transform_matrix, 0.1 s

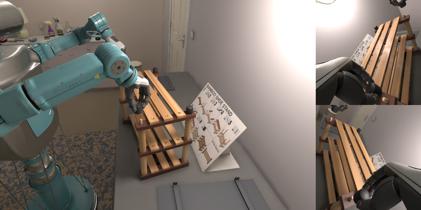R 596 -209 416, 0 0 -100, 63 78 0, 19, tips 16 25 125, 22 62 125, 4 58 125. L 491 211 415, 0 -1 -100, -92 39 0, 20, tips 14 -28 125, 21 -64 126, 4 -62 125. Base. Camera 618 -739 767, 7 83 -55, 100 -8 0
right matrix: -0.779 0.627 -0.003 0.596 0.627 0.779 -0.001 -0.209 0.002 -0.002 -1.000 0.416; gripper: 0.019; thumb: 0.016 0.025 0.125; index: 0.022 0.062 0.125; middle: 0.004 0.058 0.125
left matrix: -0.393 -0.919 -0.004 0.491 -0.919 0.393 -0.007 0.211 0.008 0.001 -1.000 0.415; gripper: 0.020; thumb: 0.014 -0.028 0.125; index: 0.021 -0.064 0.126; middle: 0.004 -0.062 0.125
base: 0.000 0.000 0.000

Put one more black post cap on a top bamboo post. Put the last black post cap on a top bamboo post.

right matrix: -0.779 0.627 -0.003 0.596 0.627 0.779 -0.001 -0.208 0.001 -0.002 -1.000 0.416; gripper: 0.004; thumb: 0.016 0.037 0.122; index: 0.021 0.054 0.123; middle: 0.004 0.054 0.124
left gripper: 0.005; thumb: 0.015 -0.046 0.120; index: 0.020 -0.050 0.121; middle: 0.004 -0.057 0.123
